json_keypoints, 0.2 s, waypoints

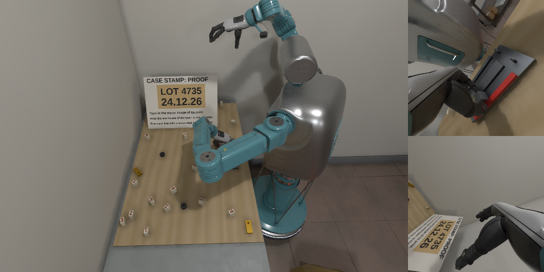R 444 66 523, 44 -12 -89, 76 58 30, 96, tips 15 -12 123, 21 106 124, 4 106 125. L 343 214 47, 18 -22 -96, 79 61 1, 20, tips 15 -22 124, 15 -72 126, 7 -44 71. Base. Camera -33 900 925, 41 -57 -72, -82 -57 -1
{"right": {"points": [391.4, 80.8, 629.9, 399.8, 32.9, 505.8, 488.2, 99.7, 540.1], "thumb": [15.0, -12.0, 123.1], "index": [21.2, 105.7, 124.2], "middle": [4.0, 106.3, 125.3]}, "left": {"points": [321.7, 240.5, 161.7, 359.5, 226.2, 46.9, 327.4, 201.6, 46.5], "thumb": [15.2, -22.2, 124.4], "index": [15.3, -71.9, 125.6], "middle": [6.6, -43.5, 71.0]}, "base": [0.0, 0.0, 0.000]}

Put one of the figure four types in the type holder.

{"right": {"points": [393.3, 80.9, 630.5, 399.9, 33.1, 506.3, 489.3, 99.0, 539.9]}, "left": {"points": [321.7, 240.5, 166.7, 359.6, 226.3, 51.9, 327.3, 201.6, 51.6], "thumb": [15.4, -22.1, 124.4], "middle": [6.6, -43.4, 74.0]}, "base": [-0.2, -0.5, 0.000]}
